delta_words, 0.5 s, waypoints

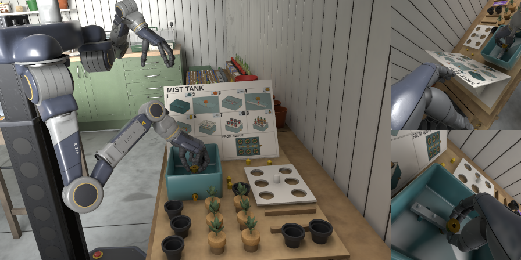R -36 492 913, 0 100 1, 100 0 3, 22, tips 15 28 124, 24 66 125, 7 65 125, -10 42 56, -22 42 51. L -167 198 1229, 0 100 0, -92 0 40, 96, tips 15 12 123, 21 -106 124, 4 -106 125, -13 -107 122, -28 -104 102. Base. Camera 560, -2 37 93, 100 6 0

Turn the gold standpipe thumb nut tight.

R right 1 ccw 6 open 4t500497500i500502500m500503500r500500500l501500500 L right 0 B500500500
